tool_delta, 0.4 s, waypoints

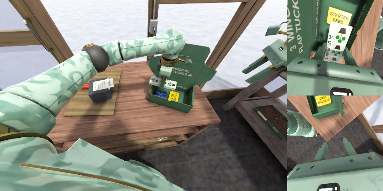R 428 260 301, -24 97 9, 35 0 94, 50. L 109 374 376, -1 100 1, -34 1 -94, 53. Base. Camera 501, 0 80 61, 100 0 0

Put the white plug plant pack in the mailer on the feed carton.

R500500500500500500500 L569495504500501502496 B500500500
